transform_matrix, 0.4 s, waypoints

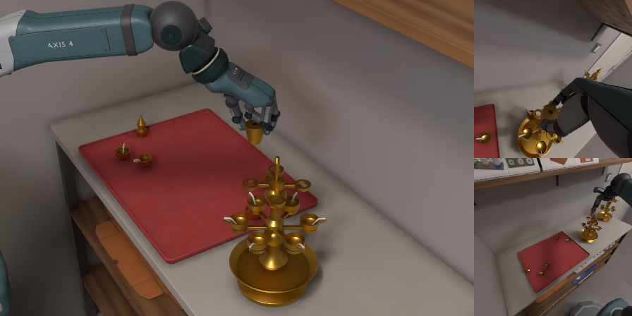R 560 -299 325, 22 17 -96, 59 -81 -1, 15, tips 15 26 124, 16 67 125, 6 45 62. Base. Camera -29 -1129 930, 46 70 -55, 83 -55 0
matrix: 0.778 0.590 0.217 0.560 0.565 -0.808 0.168 -0.299 0.274 -0.008 -0.962 0.325; gripper: 0.015; thumb: 0.015 0.026 0.124; index: 0.016 0.067 0.125; middle: 0.006 0.045 0.062
base: 0.000 0.000 0.000

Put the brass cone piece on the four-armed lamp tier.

matrix: 0.811 0.539 0.230 0.568 0.517 -0.842 0.151 -0.354 0.275 -0.003 -0.961 0.330; gripper: 0.000; thumb: 0.017 0.040 0.120; index: 0.018 0.053 0.121
